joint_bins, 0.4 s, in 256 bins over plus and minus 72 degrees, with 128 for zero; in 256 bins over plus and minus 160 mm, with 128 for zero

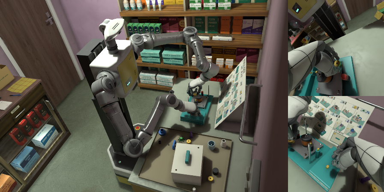R joints 30 33 -50 130 17 -81 67, 537 -37 63, 3 30 -95, 98 20 10, 5, tips 17 40 134, 26 61 136, 7 61 135, -11 44 71. L joints 70 51 -74 104 119 -86 -97, 506 159 51, 0 0 -100, 94 34 0, 22, tips 16 -32 134, 26 -71 135, 6 -70 135, -11 -44 66. Torso joints 664. Base. Camera 832 -1061 1168, -39 65 -65, 91 37 -18

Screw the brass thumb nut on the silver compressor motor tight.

128 128 128 128 128 128 128 37 128 128 128 128 128 128 128 128 128 128 128 128 120 149 127 150 112 179 196 57 128 129 128 128 129 128 128 128 128 128 128 130 129 128 128 128
